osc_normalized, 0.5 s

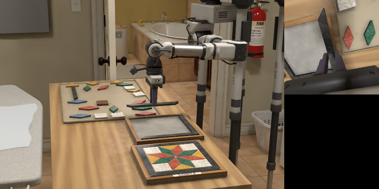R 644 282 90, 0 -1 -100, -23 -97 1, 20. Base. Camera 1436 1832 655, -41 -86 -29, -90 43 0

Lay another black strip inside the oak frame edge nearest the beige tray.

[-0.020, 0.108, -0.039, 0.000, 0.000, 0.000, 0.74, 0.000, 0.000, 0.000]
